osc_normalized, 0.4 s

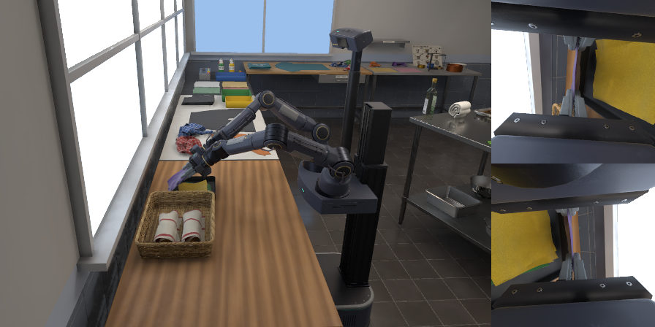R 753 -17 104, 77 22 -60, 61 1 79, 3. L 754 75 102, 79 0 -61, -61 0 -79, 3. Base. Camera 616 1813 905, -8 -92 -39, -100 8 2

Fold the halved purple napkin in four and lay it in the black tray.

[-0.128, 0.001, -0.080, 0.003, 0.042, -0.001, 0.95, -0.134, 0.000, -0.078, -0.005, 0.036, 0.001, 0.96, 0.000, 0.000, 0.000]
